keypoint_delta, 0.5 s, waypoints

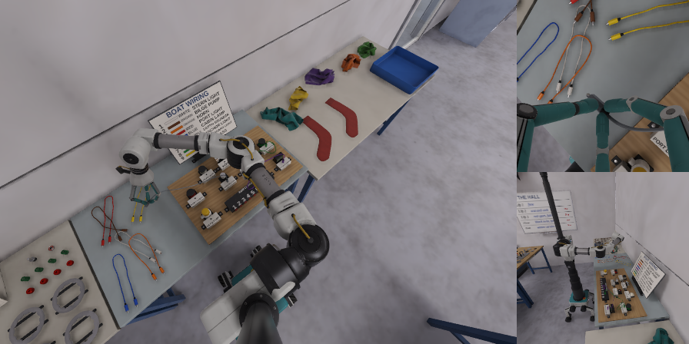R -483 868 308, -22 94 -27, 60 35 72, 8, tips 0 -13 199, 8 4 199, -8 4 199. Base. Camera 1104, 0 89 46, 100 0 0

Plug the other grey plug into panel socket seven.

R496500496504504506496498495t500500500i493499498m506500498 B420548411
